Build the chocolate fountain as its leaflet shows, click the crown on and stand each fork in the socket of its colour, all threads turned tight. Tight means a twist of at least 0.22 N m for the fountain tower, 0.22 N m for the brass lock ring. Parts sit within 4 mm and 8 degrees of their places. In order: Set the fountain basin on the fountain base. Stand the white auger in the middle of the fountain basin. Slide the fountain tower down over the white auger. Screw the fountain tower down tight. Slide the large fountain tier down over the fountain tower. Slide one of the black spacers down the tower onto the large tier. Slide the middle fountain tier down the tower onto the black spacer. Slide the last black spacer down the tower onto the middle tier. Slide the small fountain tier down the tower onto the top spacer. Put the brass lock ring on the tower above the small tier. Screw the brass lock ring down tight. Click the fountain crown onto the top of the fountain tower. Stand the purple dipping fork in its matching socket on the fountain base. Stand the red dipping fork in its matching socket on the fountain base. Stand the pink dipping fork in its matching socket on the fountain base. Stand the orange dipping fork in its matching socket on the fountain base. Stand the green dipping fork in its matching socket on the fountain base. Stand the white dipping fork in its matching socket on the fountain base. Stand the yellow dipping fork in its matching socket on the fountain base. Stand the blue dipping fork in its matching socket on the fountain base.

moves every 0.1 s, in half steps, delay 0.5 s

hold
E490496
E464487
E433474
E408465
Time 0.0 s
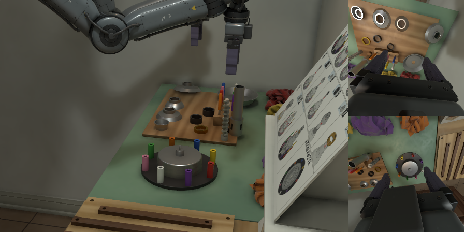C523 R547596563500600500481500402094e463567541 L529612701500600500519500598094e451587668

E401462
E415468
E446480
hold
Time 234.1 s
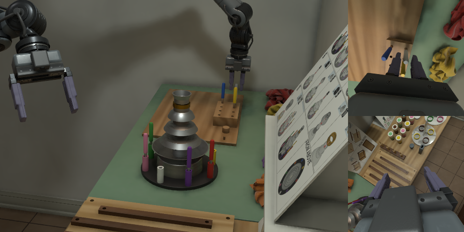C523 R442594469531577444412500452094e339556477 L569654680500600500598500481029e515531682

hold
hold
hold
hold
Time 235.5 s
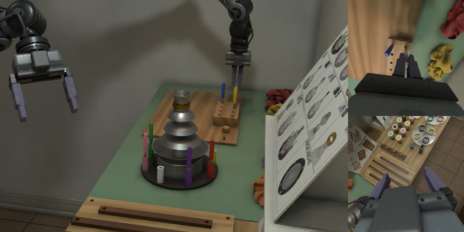C523 R442594469531577444412500452094e339556477 L569644680501600500598499481012e512524689

L455450448499494503500
L441466426500492500500
L429478412500490500500
L421486404499490503500
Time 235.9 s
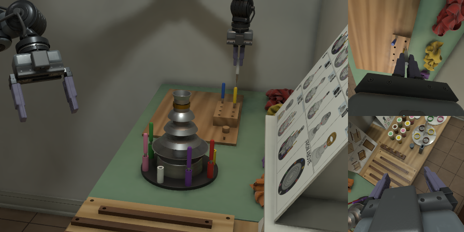C523 R442594469531577444412500452094e339556477 L568622679501600500599499485012e506515698

L421490403499488503500
L422494400498488501500
L422496400498488501500e528502476
L424498401499488503500
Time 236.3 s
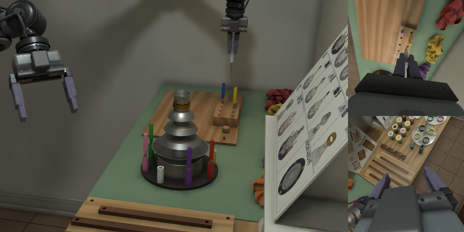C523 R442594469531577444412500452094e339556477 L557612665501600501600499490012e501512702

L426498400501488502500
L423500399501488502500
L425500398498488501500e554516428
L428500399498488501500e557512411
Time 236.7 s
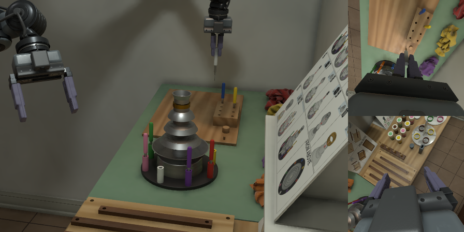C523 R442594469531577443412500452094e339555477 L539610644501600500600499499012e504513699

L431500396500488500500e564496388
L432502393500488500500e563484371
L435502396500488500500e550482359
L439504394501488502500e537478350
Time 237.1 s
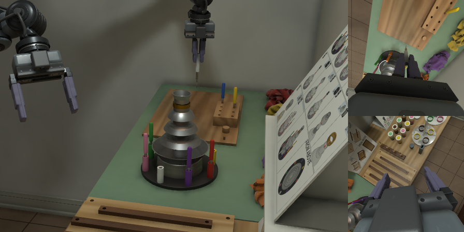C523 R442594469531577443412500452094e339555477 L523610621500600500600500508012e516516686

L443506390499488503500e517490350
Re500498500 L452510385498488501500e503506361
L460518384498490501500e489520370
L477526387500492500500e482528387
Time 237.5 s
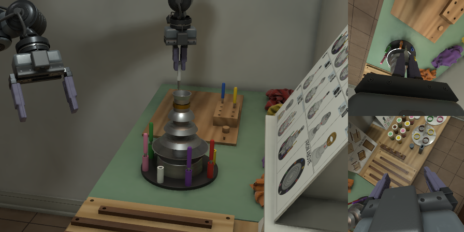C523 R442594469530577443412500452094e339556477 L507610597501600500598499517012e529514657

L493538393500492500500e475528401
L508556410498494501500
L521568428497496499500
L523580451497496499500
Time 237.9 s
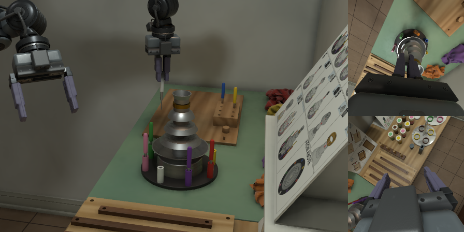C523 R442594468531577443412500452094e339555476 L497611575500600500597500525012e531513633

L518582472
L512568488
L505544497
L504522503
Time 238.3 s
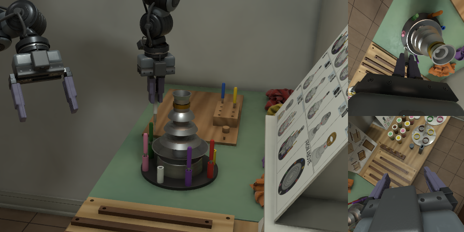C523 R442594469531577443412500452094e339555477 L494620552500600501595500531012e526520610

hold
hold
hold
hold
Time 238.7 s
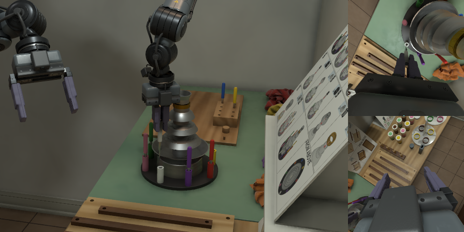C523 R442594469531577443412500452094e339555477 L498638544500600500594500533012e520532603

L500502500
L502508499
L502510499
L502510499
L502512499
L500512500
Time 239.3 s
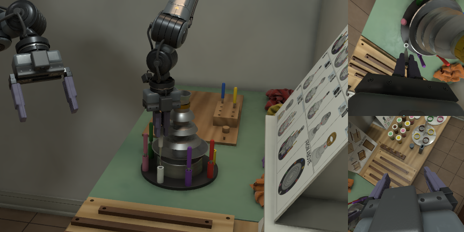C523 R442594469531577444412500452094e339555477 L498640544500600499594500533012e520532604

L498508501
hold
hold
hold
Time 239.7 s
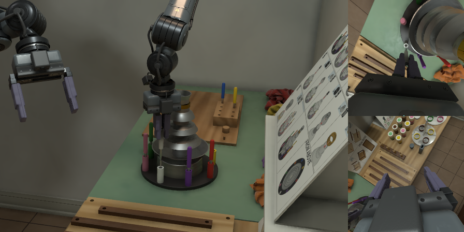C523 R442594469531577444412500452094e339555477 L499642544500600500594500533012e520533603

L502516499
L502532499
L498538501
L500538500
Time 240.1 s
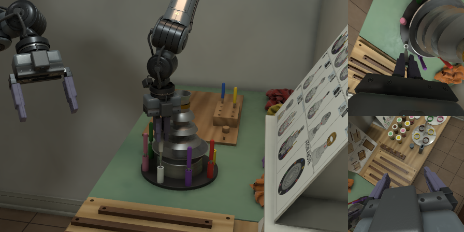C523 R442594469531577444412500452094e339555477 L498644544500600499594500533012e519534603

L500530500
L500518500
L500508500
L500502500
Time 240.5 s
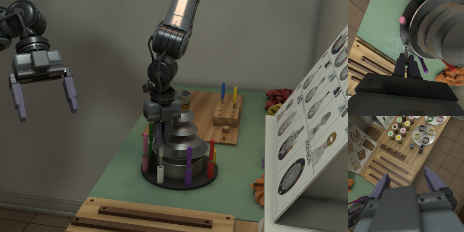C523 R442594469531577444412500452094e339555477 L499648544500600500594500533012e518537603

hold
hold
L500500500500500500517
hold
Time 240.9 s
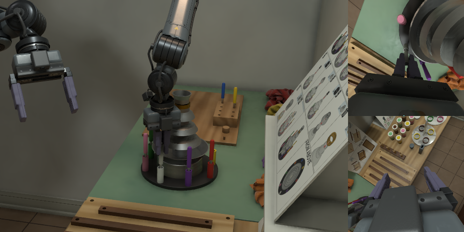C523 R442594469531577443412500452094e339555477 L499654544500600500594500533012e516541602

hold
hold
hold
hold
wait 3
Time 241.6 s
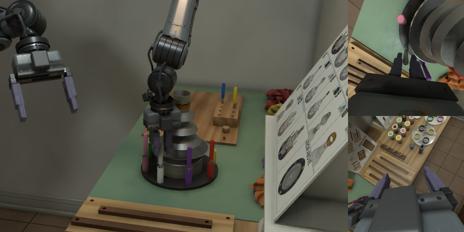C523 R442594469531577444412500452094e339555477 L499654544500600499594500533029e516541602

L500480500
L502458499
L509450500
L515454504
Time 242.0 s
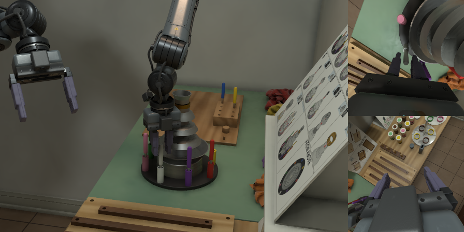C523 R442594469531577444412500452094e339555477 L499654544500600499594500533029e516541602

L541456507e520464515
L570462513e524460522
L599470526
L612476535
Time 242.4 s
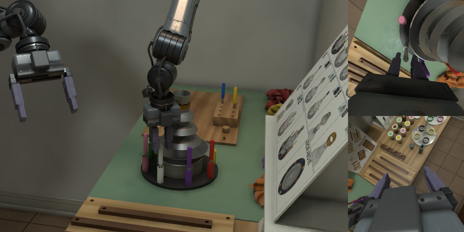C523 R442594469531577444412500452094e339555477 L499649544500600499594500533029e518538603

L614482544
L612488553
L608492564e517478541
L604494570502500499500
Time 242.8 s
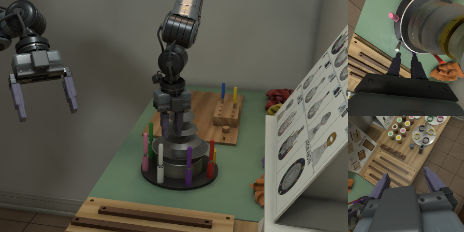C523 R442594469531577444412500452094e339555477 L511639547500600499595500533029e524529609

L597496578
L588500589
L579502597
L572504601e505490557
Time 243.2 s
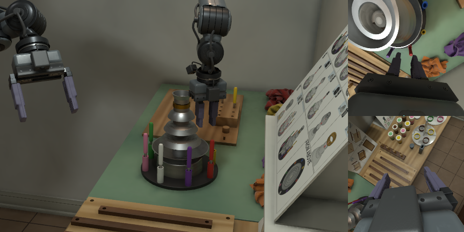C523 R442594469531577444412500452094e339555477 L536635558500600499594500533029e528524620

L562504608e502486561
L553504612
L540506618
L531508621
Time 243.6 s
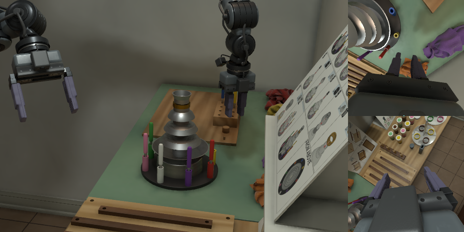C523 R442594469531577444412500452094e339555477 L557635576500600500595500533029e530522632

L522508625
L514508624
L503506623
L495506624
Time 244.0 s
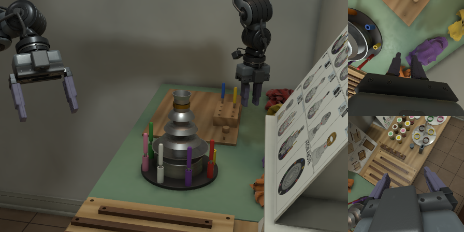C523 R442594469531577444412500452094e339555477 L569635598500600500595500533029e530521642

L488508625
L481508619
L475506611e465500570
L476506593e464500559
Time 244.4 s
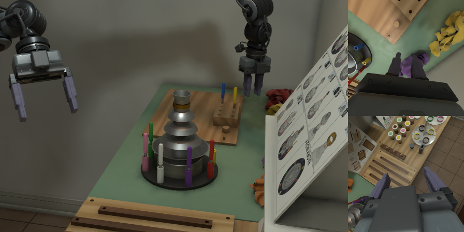C523 R442594469531577444412500452094e339555477 L575637629500600500595500533029e526520664

L481504567e473500541
L487502542e482500526
L492500521e493498512
hold
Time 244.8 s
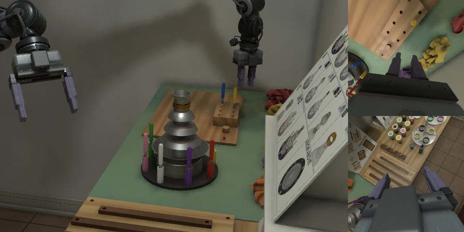C523 R442594469531577444412500452094e339555477 L571639656500600500595500533029e519519680

hold
hold
hold
L501520497
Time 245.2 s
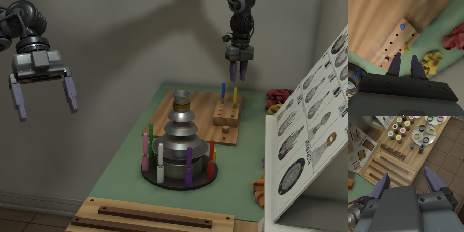C523 R442594469531577444412500452094e339556477 L567639669500600500595500533029e515519686

L501540497
L499550498
L500552500
L500544500
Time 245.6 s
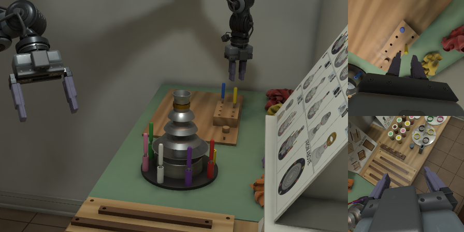C523 R442594469531577444412500452094e339556477 L567639670500600500595500533029e515519687

L500530500499500498500
L500514500
L500504500
hold
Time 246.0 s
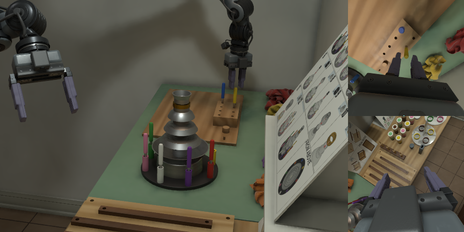C523 R442594469531577443412500452094e339556477 L567648670500600500595500533029e517523683

L500500500500500500471
hold
hold
hold
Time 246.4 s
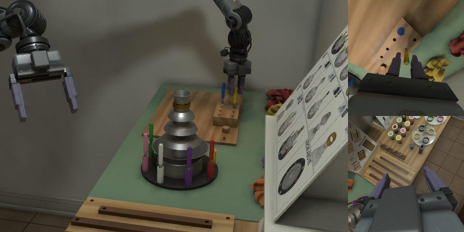C523 R442594469531577444412500452094e339556477 L567654669501600500595499533029e518528680

hold
hold
hold
hold
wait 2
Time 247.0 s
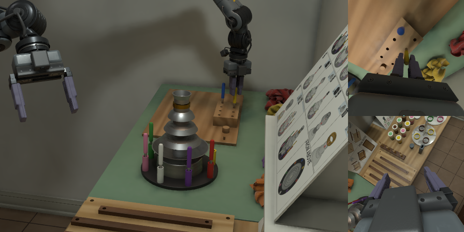C523 R442594469531577444412500452094e339556477 L567654669501600500595499533013e518528680

L500482500
L500460500
L503448501
L499446498
L497456488
L493468477
L485476450e504480498
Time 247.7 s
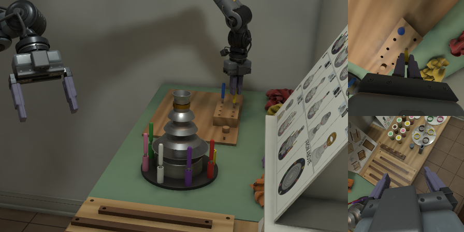C523 R442594469531577443412500452094e339556477 L567651669501600500595499533012e517525682

L477478423e507486492
L473482400e512494483
L467488389e519500471
L468490385e525502459
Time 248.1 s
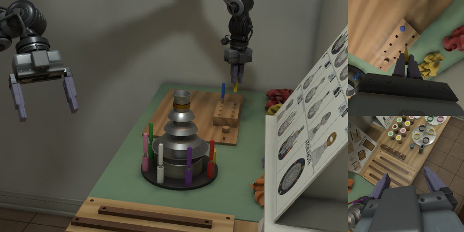C523 R442594469531577444412500452094e339556477 L567640668501600500594499533012e515519687

L466492386e528504451
L466494386
L466496386
L467498383
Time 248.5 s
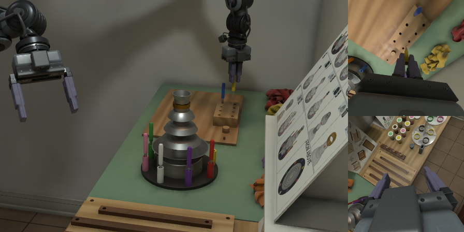C523 R442594469531577444412500452094e339556477 L561636649501600500595499533012e518518683

L465498384501500502500e528512418
L466500386e524512411
L468502387e518514412
L467506389e512520408
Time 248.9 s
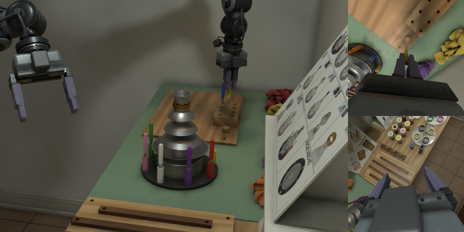C523 R442594469531577443412500452094e339555477 L555634627501600500594499533012e522518675

L470510395e505518413
L475514414
L482516440
L491518467
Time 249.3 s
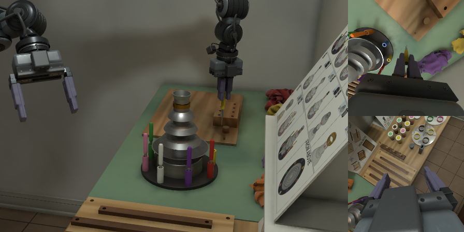C523 R442594469531577443412500452094e339555477 L546634597500600500594500533012e529522652

L496520486
L499512498
hold
hold
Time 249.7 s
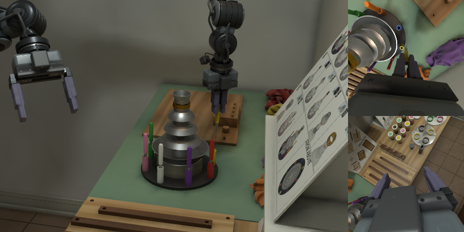C523 R442594469531577443412500452094e339555477 L540637576500600501594500533012e529527635

hold
hold
L500502500
L499508498
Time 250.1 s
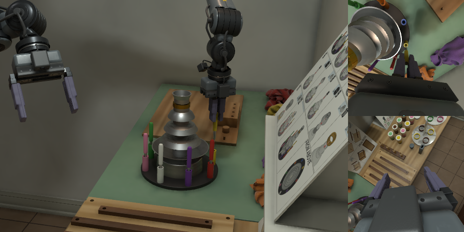C523 R442594469531577443412500452094e339555477 L539640573500600500594500533012e529529633

L499512498
L499510498
L500510500
L500510500
L500508500
hold
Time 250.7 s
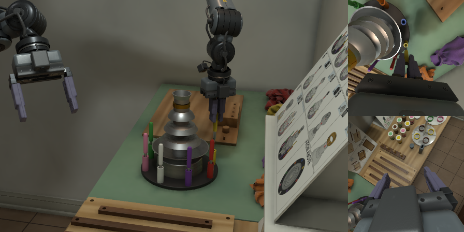C523 R442594469531577444412500452094e339555477 L539641573500600500594500533012e528530632

hold
hold
L500516500
L500532500
